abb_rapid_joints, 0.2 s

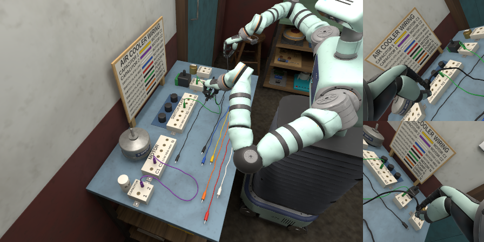R joints 78 82 -57 130 80 -78 89, 512 -199 968, 12 6 -99, 98 17 13, 0, tips 13 31 105, 14 49 107, 6 38 53. L joints 61 57 -31 128 83 -110 94, 511 151 968, 12 -7 -99, -98 16 -13, 0, tips 12 -31 104, 13 -51 105, 6 -38 54. Torso joints 180. Base. Camera 355 848 1581, 26 -63 -74, -93 -36 -2
T_ROB_R: MoveAbsJ [78.3,81.6,-57.1,129.7,79.5,-77.6,88.5], vmax, fine, tool0;
T_ROB_R: g_MoveTo 0.2;
T_ROB_R: Set_thumb [12.9,31.0,104.5];
T_ROB_R: Set_index [13.9,49.4,106.7];
T_ROB_R: Set_middle [5.9,38.1,53.2];
T_ROB_L: MoveAbsJ [61.3,56.7,-30.8,128.4,83.3,-110.4,93.7], vmax, fine, tool0;
T_ROB_L: g_MoveTo 0.2;
T_ROB_L: Set_thumb [12.3,-31.5,104.0];
T_ROB_L: Set_index [13.0,-50.6,105.3];
T_ROB_L: Set_middle [5.7,-37.8,53.7];
Set_torso [179.5];
Set_base [0.0,0.0,0.0];

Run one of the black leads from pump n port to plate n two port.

T_ROB_R: MoveAbsJ [69.5,83.0,-54.2,128.6,70.6,-61.2,84.2], vmax, fine, tool0;
T_ROB_R: g_MoveTo 0.0;
T_ROB_R: Set_thumb [14.8,45.8,98.6];
T_ROB_R: Set_index [15.9,33.8,100.6];
T_ROB_R: Set_middle [5.9,38.2,53.0];
T_ROB_L: MoveAbsJ [53.6,52.4,-27.3,127.8,73.7,-98.5,86.2], vmax, fine, tool0;
T_ROB_L: g_MoveTo 0.0;
T_ROB_L: Set_thumb [14.2,-43.3,99.9];
T_ROB_L: Set_index [15.0,-37.7,101.1];
T_ROB_L: Set_middle [5.6,-37.9,53.8];
